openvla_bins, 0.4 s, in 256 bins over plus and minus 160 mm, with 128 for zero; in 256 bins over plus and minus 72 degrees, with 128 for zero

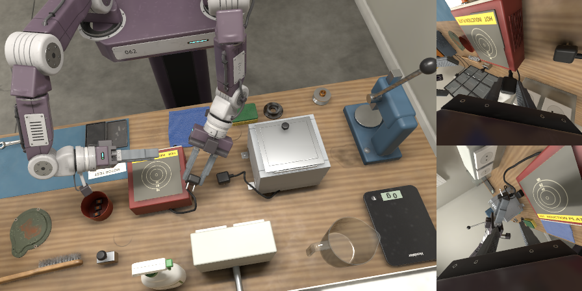R -181 25 902, 92 -6 38, -37 14 92, 52. L -69 90 935, -40 87 30, 91 35 20, 35. Camera 1016, -5 -45 -89

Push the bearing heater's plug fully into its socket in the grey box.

128 128 128 128 128 128 121 151 169 124 120 142 97 58
